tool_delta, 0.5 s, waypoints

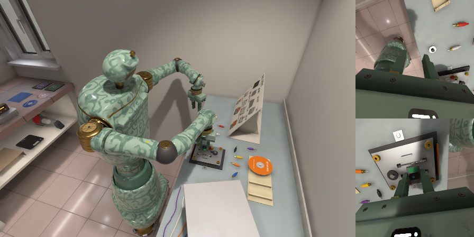R 105 782 706, 0 100 0, -95 0 31, 27. L 83 724 989, 1 100 0, 68 0 -74, 38. Base. Camera 857, -3 63 78, 100 5 0

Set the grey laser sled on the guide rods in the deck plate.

R501500511500500500494 L500500500 B500500500
